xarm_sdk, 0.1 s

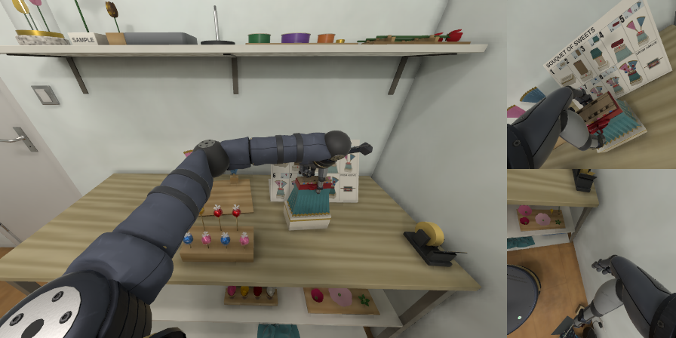R 331 -380 166, -41 11 -91, 88 -24 -42, 96, tips 15 -12 123, 21 106 124, 4 106 125, -13 107 122, -28 104 102. L 657 147 203, 3 -4 -100, -78 -62 0, 64, tips 15 -8 124, 24 -87 125, 6 -87 125, -10 -40 65, -21 -40 59. Base. Head 34 32. Camera 125 50 567, 70 48 -52, 56 -83 0
right.set_servo_cartesian([331.1, -380.1, 165.9, -155.1, 0.1, 74.9])
right.set_gripper_position(850)
right.move_thumb(14.9, -12.1, 123.1)
right.move_index(21.1, 105.7, 124.2)
right.move_middle(3.9, 106.3, 125.3)
right.move_ring(-12.5, 106.7, 121.6)
right.move_little(-28.2, 104.4, 102.2)
left.set_servo_cartesian([657.2, 147.4, 202.7, 179.8, -2.8, -51.5])
left.set_gripper_position(567)
left.move_thumb(15.4, -7.6, 124.2)
left.move_index(23.6, -86.5, 125.2)
left.move_middle(6.1, -86.7, 125.5)
left.move_ring(-9.7, -40.0, 64.7)
left.move_little(-21.1, -39.7, 58.7)
base.move(0.0, 0.0, 0.0)
head.move(34.2, 31.6)

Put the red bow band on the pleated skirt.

right.set_servo_cartesian([330.9, -380.1, 165.9, -155.1, 0.1, 74.9])
right.move_thumb(14.9, -12.0, 123.1)
left.set_servo_cartesian([657.4, 147.3, 199.5, 179.8, -2.8, -51.5])
left.set_gripper_position(556)
left.move_thumb(15.5, -7.7, 124.3)
left.move_index(23.6, -86.9, 125.3)
left.move_middle(6.1, -86.9, 125.4)
left.move_ring(-9.7, -40.0, 64.5)
left.move_little(-20.8, -39.7, 58.9)
head.move(34.0, 31.6)
